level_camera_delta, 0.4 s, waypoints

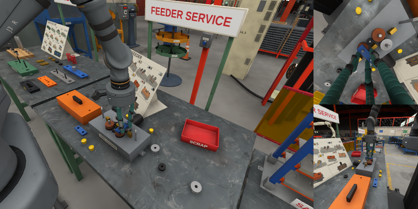R -107 463 457, 0 100 1, -80 0 61, 35. Base. Camera 1385, 4 60 80, 100 -7 0

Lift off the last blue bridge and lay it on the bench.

R507462488500500500489 B500500500
